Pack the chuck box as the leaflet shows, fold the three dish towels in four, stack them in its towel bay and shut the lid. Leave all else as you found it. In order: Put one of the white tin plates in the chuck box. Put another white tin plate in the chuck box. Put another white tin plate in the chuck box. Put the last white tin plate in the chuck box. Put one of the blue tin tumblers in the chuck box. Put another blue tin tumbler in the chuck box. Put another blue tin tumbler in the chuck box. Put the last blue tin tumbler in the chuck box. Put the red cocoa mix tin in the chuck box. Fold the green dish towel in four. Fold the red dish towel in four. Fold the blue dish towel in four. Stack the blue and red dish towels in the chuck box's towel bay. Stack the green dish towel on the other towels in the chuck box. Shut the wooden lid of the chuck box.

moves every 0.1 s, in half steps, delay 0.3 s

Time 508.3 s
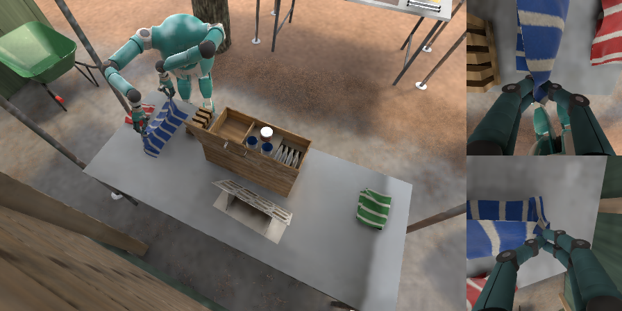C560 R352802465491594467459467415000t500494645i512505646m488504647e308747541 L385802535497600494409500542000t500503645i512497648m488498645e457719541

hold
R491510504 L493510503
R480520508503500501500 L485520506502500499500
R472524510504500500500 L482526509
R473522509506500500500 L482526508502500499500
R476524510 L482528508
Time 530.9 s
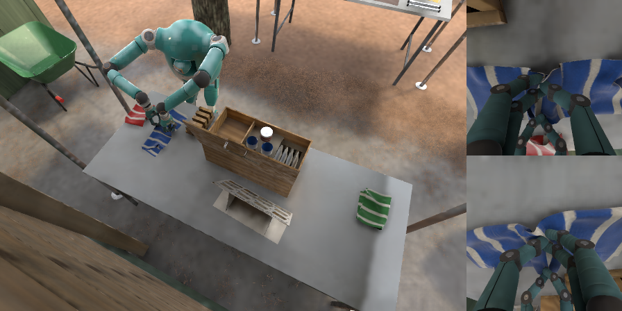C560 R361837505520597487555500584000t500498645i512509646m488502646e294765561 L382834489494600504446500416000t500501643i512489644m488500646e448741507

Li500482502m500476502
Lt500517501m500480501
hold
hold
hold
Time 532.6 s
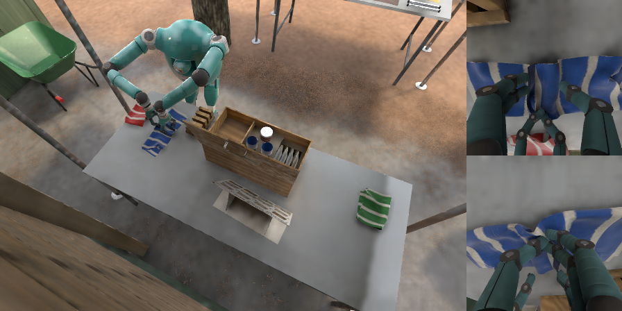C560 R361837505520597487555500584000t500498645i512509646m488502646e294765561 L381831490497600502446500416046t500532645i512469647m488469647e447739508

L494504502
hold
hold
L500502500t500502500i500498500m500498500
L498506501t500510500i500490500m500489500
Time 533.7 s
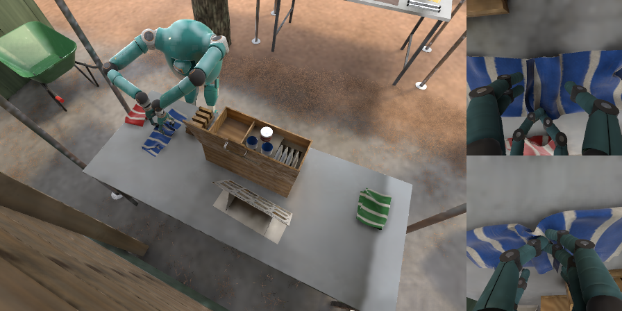C560 R361837505520597487555500584000t500498645i512509646m488502646e294765561 L378832491500600500446500416069t500543645i512458647m488458647e442740510

L501506502500498500500
L501506502
hold
L500502500
hold
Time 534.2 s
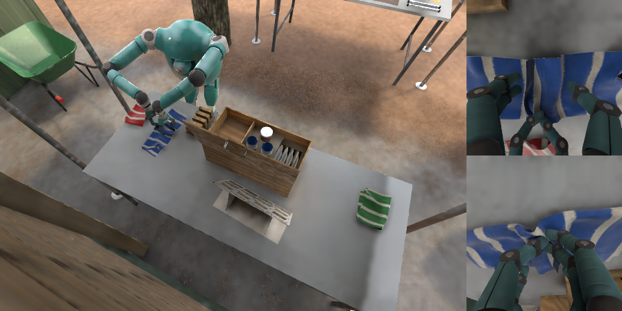C560 R361837505520597487555500584000t500498645i512509646m488502646e294765561 L379834491500600500448500415073t500546645i512455647m488455647e442741510

hold
L500504500
L498510501
L500514500
L499512498
L500512500
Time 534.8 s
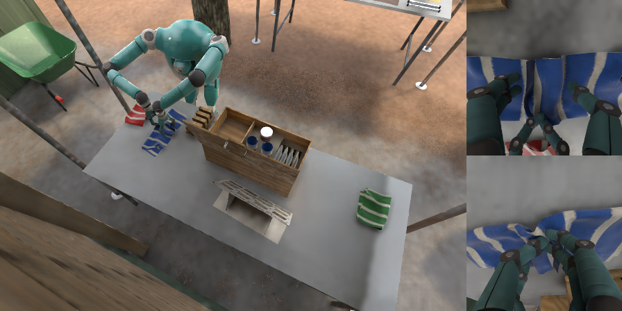C560 R361837505520597487555500584000t500498645i512509646m488502646e294765561 L379836492500600500448500415073t500546645i512455647m488455647e442742510

L500512500
L500514500
L500512500
hold
hold
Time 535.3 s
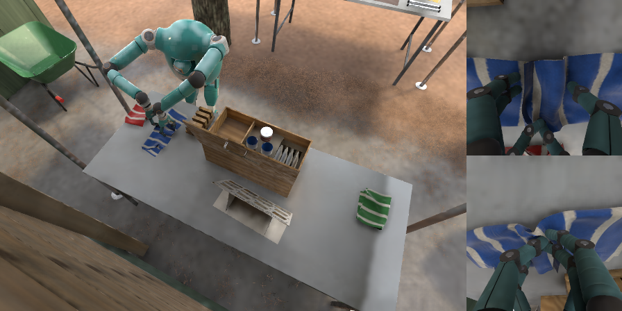C560 R361837505520597487555500584000t500498645i512509646m488502646e294765561 L378839492500600500448500415073t500546645i512455647m488455647e441744510

Lt500496500i500504500m500504500
Lt500495500i500505500m500505500
Lt500495500i500505500
Lt500495500i500505500m500505500
Lt500495500i500505500m500505500
Lt500495500i500505500m500505500
Lt500495500i500505500m500505500
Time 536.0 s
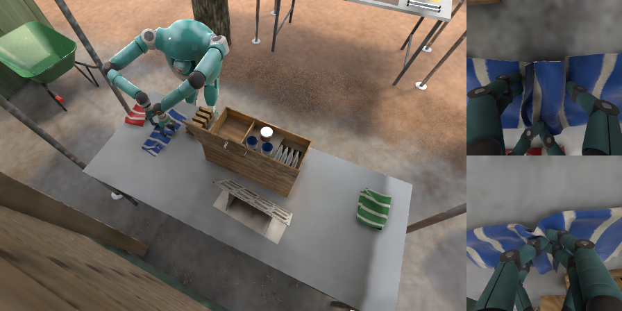C560 R361837505520597487555500584000t500498645i512509646m488502646e294765561 L378840492500600500448500415066t500542645i512458646m488459647e440745510

Lt500495500i500505500m500505500
Lt500495500i500505500m500505500
Lt500495500i500505500m500505500
Lt500495500i500505500m500505500
Lt500495500i500505500m500505500
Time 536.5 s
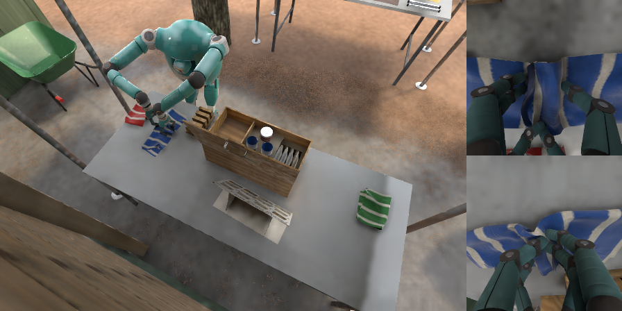C560 R361837505520597487555500584000t500498645i512509646m488502646e294765561 L378840492500600500448500415054t500535645i512464646m488464647e440745510

Lt500495500m500505500
Lt500495500i500504501m500505500
Lt500495500i500504501m500505500
Lt500495500i500504500m500505500
Lt500495500i500505500m500505500
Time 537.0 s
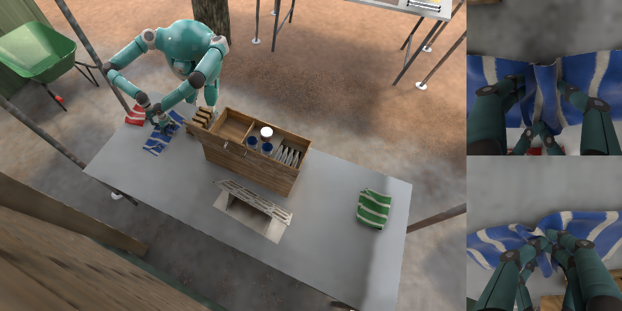C560 R361837505520597487555500584000t500498645i512509646m488502646e294765561 L378840492500600500448500415042t500528645i512470646m488469647e440745510

Lt500495500i500505500m500505500
Lt500495500i500505500m500506500
Lt500495500i500505500m500506500
Lt500495500i500505500m500506500
Lt500494500i500505500m500506500
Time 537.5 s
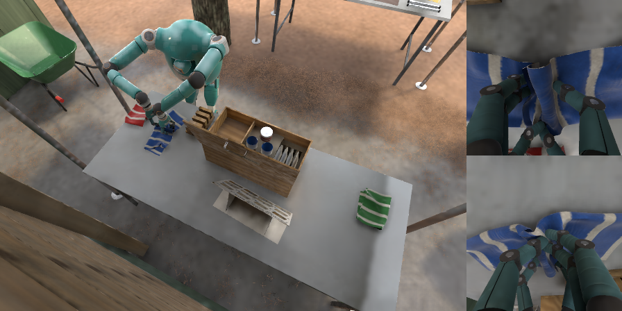C560 R361837505520597487555500584000t500498645i512509646m488502646e294765561 L378840492500600500448500415029t500522646i512475646m488475647e440745510

Lt500495500i500505500m500506500
Lt500494500i500505500m500506500
Lt500494499i500505500m500506499
Lt500494499i500505500m500506499
L500504500t500494499i500505500m500506499
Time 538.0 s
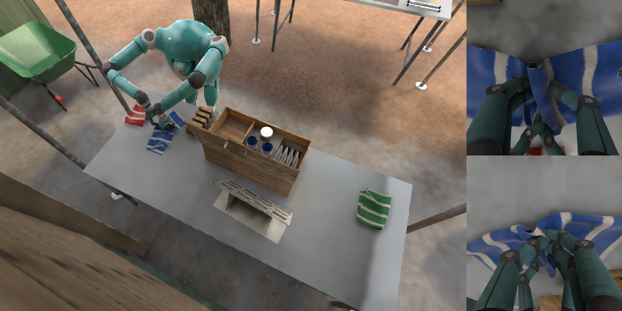C560 R361837505520597487555500584000t500498645i512509646m488502646e294765561 L378840492500600500448500415016t500515646i512481646m488483647e441745510

Lt500495500i500505500m500505500
Lt500497500i500505500m500505500
Lt500500499i500506500m500506500
Lt500500499i500506499m500507499
Li500507499m500502499
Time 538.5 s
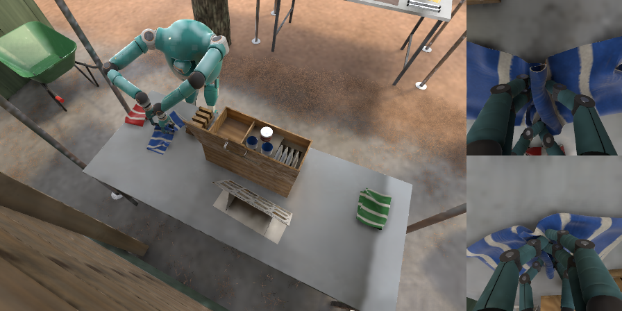C560 R361837505520597487555500584000t500498645i512509646m488502646e294765561 L378840492500600500448500415005t500510646i512487647m488488647e440745510

Li500507499m500501499
hold
Li500507499
Lt500495498i500504498m500504498
Lt500489495i500508496m500509496
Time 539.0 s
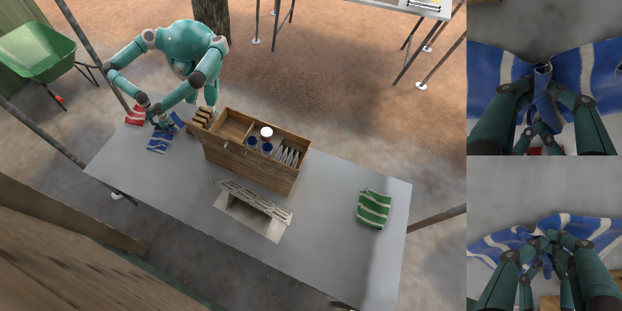C560 R361837505520597487555500584000t500498645i512509646m488502646e294765561 L378840492500600500448500415003t500512646i512492647m488490647e441745510

Lt500483492i500512493m500513494
Lt500482492i500514494m500513495
Lm500513495
Li500513494
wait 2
R499488498 L501500502
R499476498 L501496502
R500470497 L502494499
R500470497 L502490499e496488501
R499466498 L500482500500498500500
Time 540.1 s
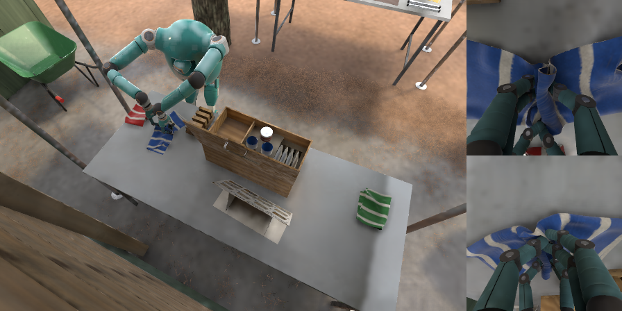C560 R361836505520597487555500584000t500498645i512509646m488502646e294765561 L378840492500600500448500415001t500511646i512493647m488492646e441745510

R497464500500498500500 L500476500
R499464498 L503470500
R499462498502496499500 L503466500
R499462498 L503466500
R497462500500498500500 L501466502499498498500
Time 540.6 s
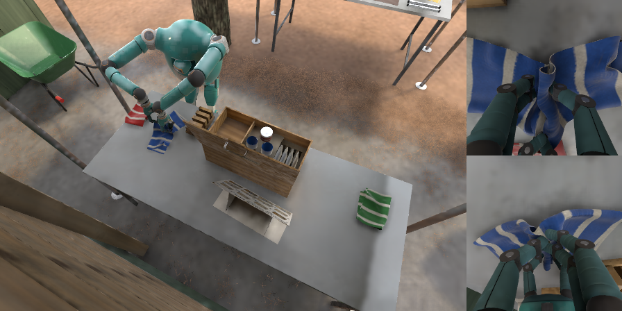C560 R361828504520597487554500584000t500498645i512509646m488502646e293760561 L378836492500600500449500414001t500511646i512493647m488492646e441741510

R499462498 L501466502
R499464498500498500500 L501468502502498499500
R500478500 L503480500
hold
hold
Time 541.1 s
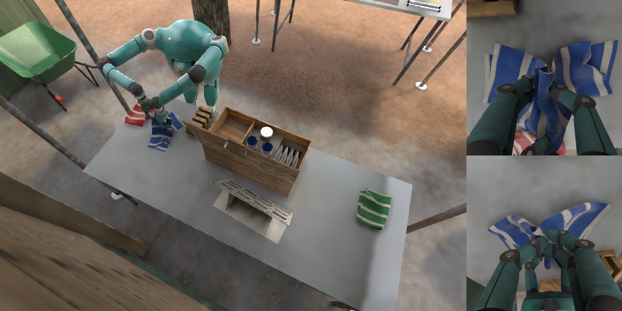C560 R361818504521597487552500585000t500498645i512509646m488502646e293756561 L379826492500600499449499414001t500511646i512493647m488492646e443734510

hold
R500478503500498500500 L504480505
R501456507 L505460509500498500500
R503448510500496500500 L506450511
R503452510e497470502 L508454514500496500500
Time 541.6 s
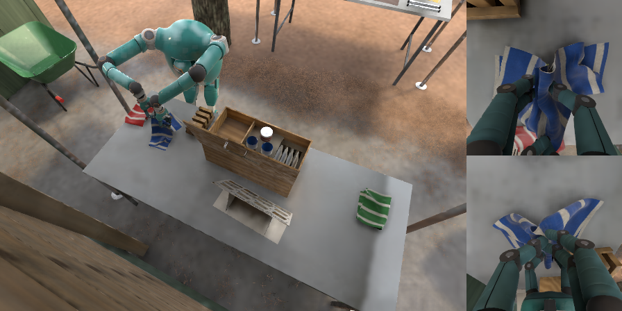C560 R361815504521597488552500586000t500498645i512509646m488502646e293754561 L379823493500600500450500413001t500511646i512493647m488492646e443733510

R504450512 L508454514
R505452516501496502500 L510456520
R509454521 L514460525499496498500
R512458526501496502500 L518466529
R515462532 L520470532502496499500
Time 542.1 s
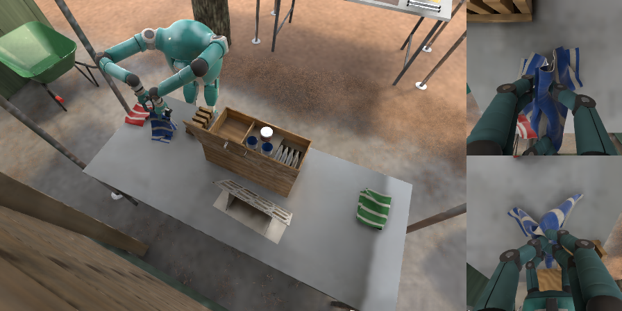C560 R362801507521597488550500587000t500498645i512509646m488502646e292748561 L380811496499600500452500412001t500511646i512493647m488492646e447724511

R515466536501496502500 L521474537
R517472538501496502500 L523478540502498499500e517466512
R518474539501496502500 L525480542500496497500
R517474542501496502500e502476503 L523480540
R519472541501496502500 L523480540500498500500
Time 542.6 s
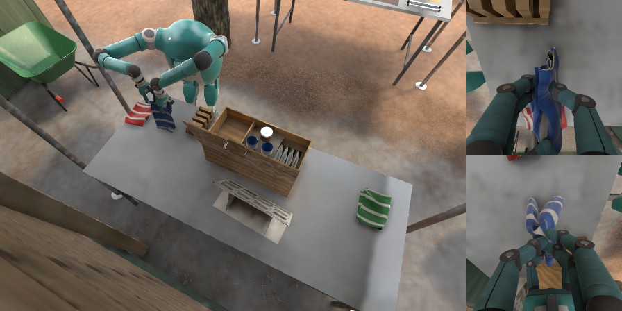C560 R366791514520597489546501589000t500498645i512509646m488502646e292742562 L385802505499600500455500411001t500511646i512493647m488493646e453715513

R519474541504496502500 L525482539500498500500
R517476538504496502500 L524486537502496499500
R508482524 L517490522
hold
R498498501 L504504499500500497500
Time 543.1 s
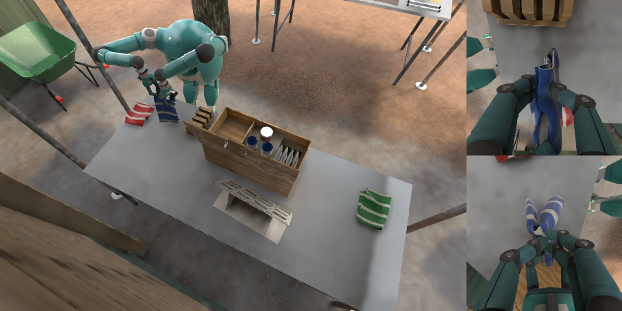C560 R371785525519598491543500590000t500498645i512509646m488502646e292738562 L390796516499600499457499410001t500511646i512493647m488493646e457706516

hold
hold
hold
hold
hold
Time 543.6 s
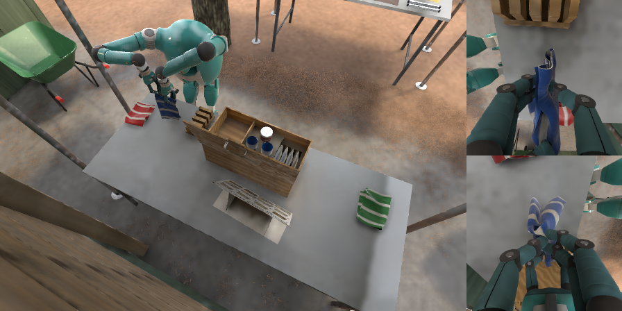C560 R372784527519598491543500590000t500498645i512509646m488502646e293737562 L391795518499600500458500409001t500511646i512493647m488493646e459704517

hold
hold
hold
hold
hold
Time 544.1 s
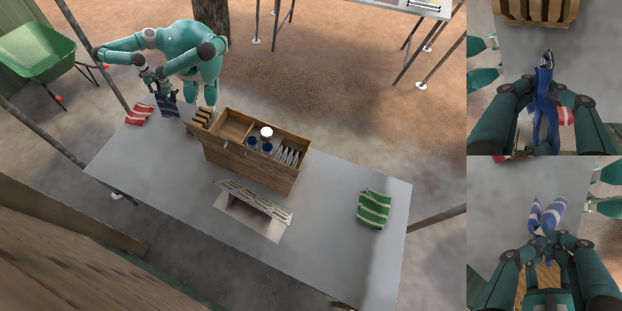C560 R372784527519598491543500591000t500498645i512509646m488502646e293737562 L391794518499600500458500409001t500511646i512493647m488493646e459704517

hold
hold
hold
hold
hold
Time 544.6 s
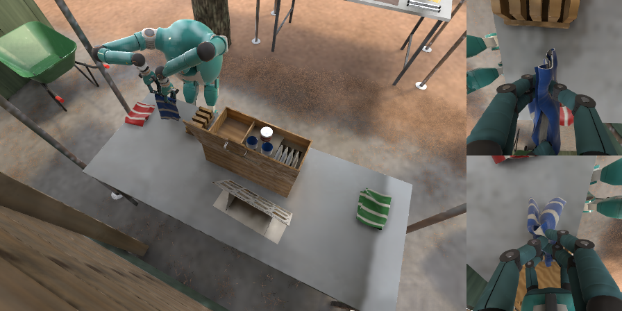C560 R372784527519598491543500591000t500498645i512509646m488502646e293737562 L391795518499600500458500409001t500511646i512493647m488493646e459704517

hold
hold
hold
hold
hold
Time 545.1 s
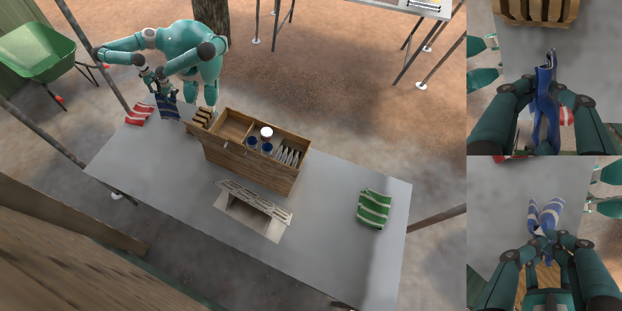C560 R372784527519598491543500591000t500498645i512509646m488502646e293737562 L391795518499600500458500409001t500511646i512493647m488493646e459704517

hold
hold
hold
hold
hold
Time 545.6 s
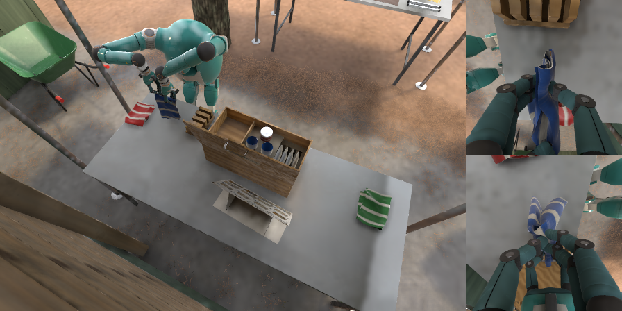C560 R372784527519598491543500591000t500498645i512509646m488502646e293737562 L391795518499600500458500409001t500511646i512493647m488493646e459704517

R497498500 L503506498
R494504492 L500510490
R489510483 L495516481
R486512475 L493520475
R485512474 L491520472
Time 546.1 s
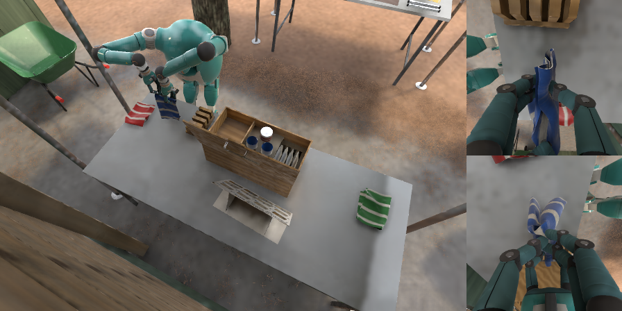C560 R372784527519598491542500591000t500498645i512509646m488502646e293737562 L391795518499600500458500409001t500511646i512493647m488493646e459704517

R482512471 L490518470
R481510469 L490516467
R483508468 L489516466
R481508466 L489514466
R481508466 L489514466
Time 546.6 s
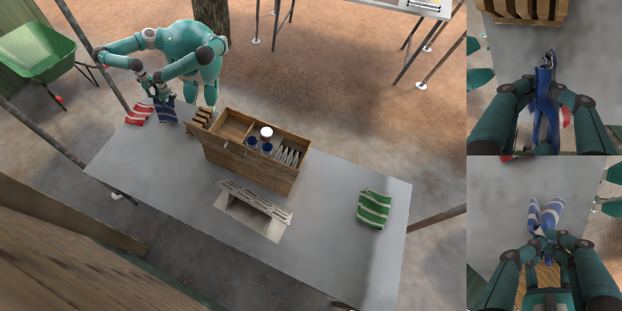C560 R369787520519598491542500591000t500498645i512509646m488502646e293739561 L388798511499600500458500409001t500511646i512493647m488493646e456708515

R482506471 L490514467
R488502481 L496512478
L501506492
hold
R496498501
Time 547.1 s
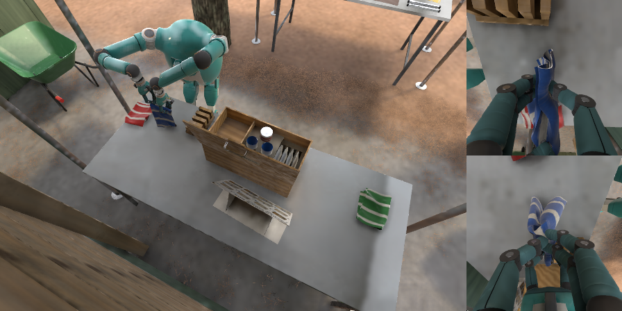C560 R365789512519598491543499591000t500498645i512509646m488502646e293741560 L384800503499600500458500409001t500511646i512493647m488493646e453714513

hold
hold
hold
hold
hold
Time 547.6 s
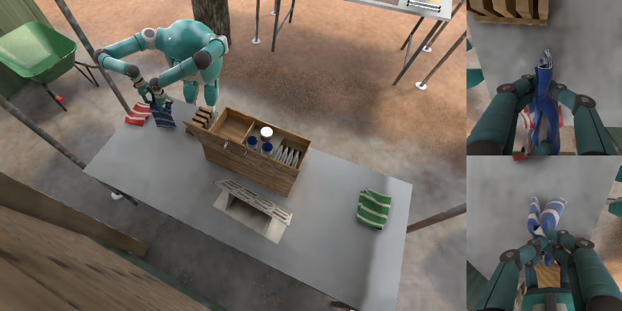C560 R365790511519598491542500591000t500498645i512509646m488502646e294742560 L384800502499600500458500409001t500511646i512493647m488493646e452714513

hold
hold
hold
hold
hold
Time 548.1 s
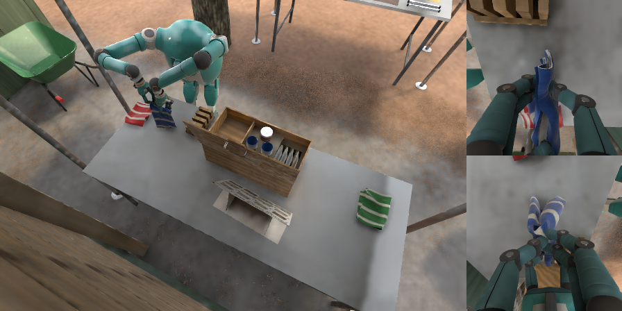C560 R365790511519598491542500591000t500498645i512509646m488502646e294742560 L384800502499600500458500409001t500511646i512493647m488493646e452714513

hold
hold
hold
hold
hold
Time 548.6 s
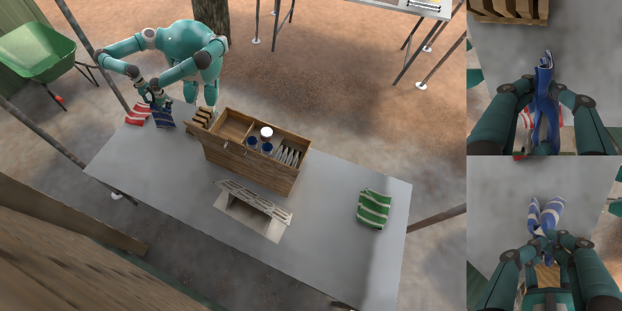C560 R365790511519598491542500591000t500498645i512509646m488502646e294742560 L384800502499600500458500409001t500511646i512493647m488493646e452714513

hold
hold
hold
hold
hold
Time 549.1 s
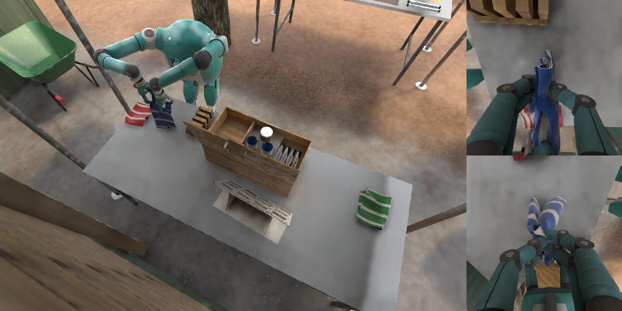C560 R365790511519598491542500591000t500498645i512509646m488502646e294742560 L384800502499600500458500409001t500511646i512493647m488493646e452714513

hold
R491514485497500502500 L499518486497500500500
R482528471495500504500 L493530475494500502500
R479536463495500504500 L490536470491500502500
R479536463492500503500 L490534470491500502500
R480536465492502503500 L491534472492500503500
R480538465492502503500e502512496 L491534472492500503500
R482538463492502503500 L490534470492500503500
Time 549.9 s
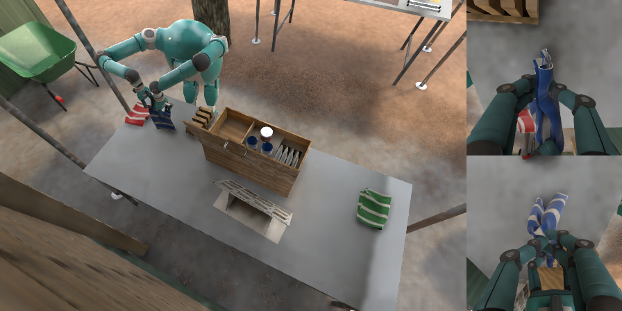C560 R362795505518598488542503591000t500498645i512509646m488502646e294744559 L382805497498600495457495410001t500511646i512493647m488493646e450717513

R479538463494500505500 L488532471491500505500
R480536465494500505500 L488530474491500505500
R481540466492502503500 L489534476492500503500
R481542466494502502500 L490534477494500502500
R481542466494500502500 L490532477494500502500
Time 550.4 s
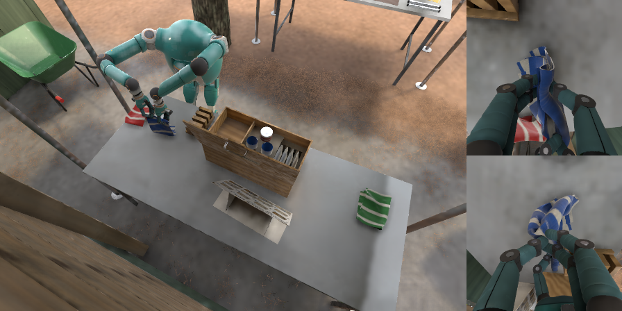C560 R357805496515597482543510590000t500498645i512509646m488502646e295748558 L378813490494599488458487410001t500511646i512493647m488493646e447723511

R481544466492500503500 L490532477494498502500
R483544468492502503500 L490532477492500503500
R483542468494502505500 L491532479492500503500
R483544468494500505500 L491534479494500502500
R483544468492500503500 L490534477494500502500
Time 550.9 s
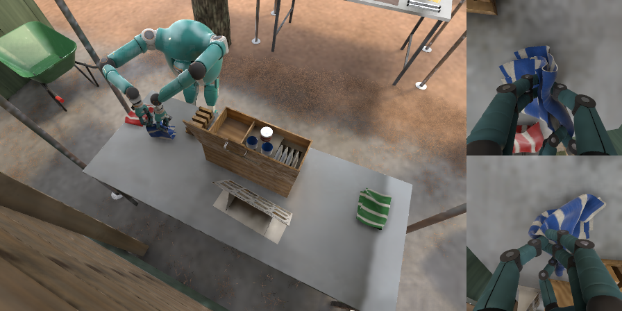C560 R353816487513596476543516589000t500498645i512509646m488502646e296754557 L375822483492598483459481411001t500511646i512493647m488493646e444729511

R481544466492502503500 L491534479492500503500
R481544466492502503500 L491530479492500503500
R482540471 L492530481495500504500
R487528483497500502500 L496520488
R491512492
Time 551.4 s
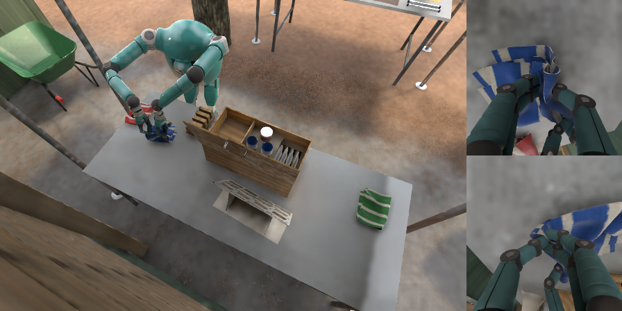C560 R349827478510595471543522587000t500499645i512509646m488502646e299760555 L373830477490597477459474412001t500511646i512493647m488494646e440736511

hold
hold
L503504500
hold
R494502499498502501500t500509494i500491496m500493496
Rt500495498i500501498m500506499
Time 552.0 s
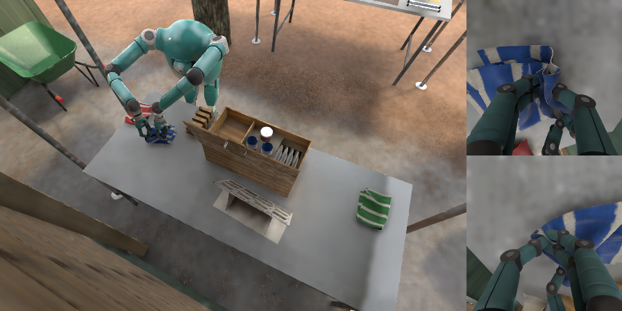C560 R348831475510595469543524587000t500499645i512510646m488502646e300763554 L371833475488596475460473413001t500512646i512493647m488494646e439740511

Rt500480501i500512500m500516501
Rt500480501i500515501m500517501
Rt500477502i500515501m500520501
Rt500487501i500508501m500512501
Rt500494500i500503500m500507500
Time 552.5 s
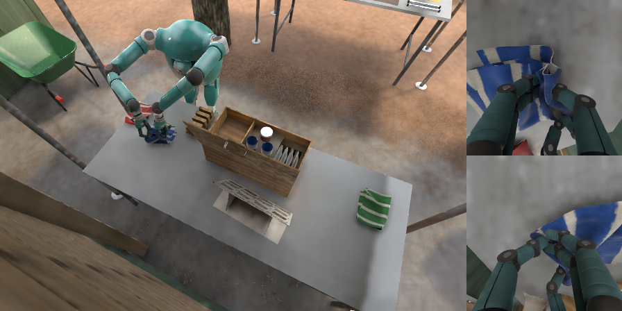C560 R348831475509594468543525587000t500495643i512512645m488507645e300763554 L372833474488596475460473413001t500511646i512493647m488494646e439740511

Rt500499500m500502500
R500500500
R500498500
R498490501
R494482502
R491476505e492478506
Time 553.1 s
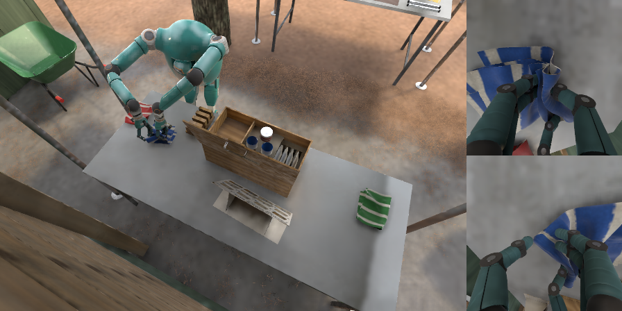C560 R347831475509594468544525586034t500473645i512525647m488525646e300763554 L372833475488596475459473413001t500511646i512493647m488494646e439740511

R489472506
R489470506
R488474507
R485468514499504498500
R484464528498512494500
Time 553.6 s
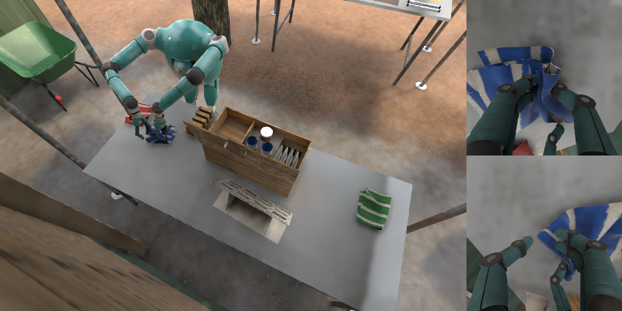C560 R346826475509594468543525586034t500474645i512525647m488525646e299759555 L372833474488596475459473413001t500511646i512493647m488494646e439739511

R481462538497518490500
R480462543497522490500
R480464543497522490500
R480464543495522491500
R480462543494522489500
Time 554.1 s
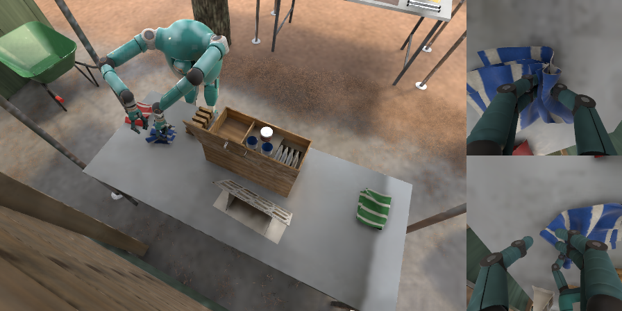C560 R341817481510594466551525582034t500474645i512525647m488525646e292755561 L372833475488596475459473413001t500511646i512493647m488494646e439740511

R497500500500500500500
hold
hold
hold
hold
